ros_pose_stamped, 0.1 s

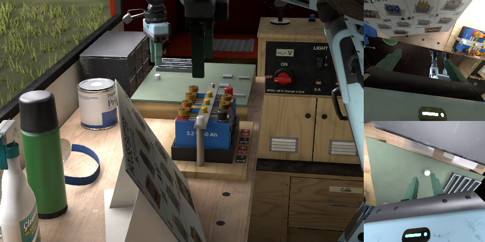R 620 -361 127, 1 2 -100, 50 -87 -1, 32. L 375 339 345, 0 0 -100, 0 -100 0, 110. Base. Camera 228 1389 669, 16 -91 -39, -99 -17 -2
right_pose: {position: {x: 0.6200, y: -0.3607, z: 0.1275}, orientation: {x: -0.966, y: -0.257, z: -0.006, w: 0.008}}
right_gripper: {position: 0.0316}
left_pose: {position: {x: 0.3755, y: 0.3386, z: 0.3451}, orientation: {x: 1.000, y: 0.000, z: -0.001, w: 0.000}}
left_gripper: {position: 0.1100}
base: {forward: 0.0000, left: 0.0000, turn_left: 0.000}

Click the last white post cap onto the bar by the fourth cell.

right_pose: {position: {x: 0.6227, y: -0.3643, z: 0.1109}, orientation: {x: -0.967, y: -0.255, z: -0.009, w: 0.005}}
left_pose: {position: {x: 0.3753, y: 0.3388, z: 0.3452}, orientation: {x: 1.000, y: 0.000, z: -0.001, w: 0.000}}
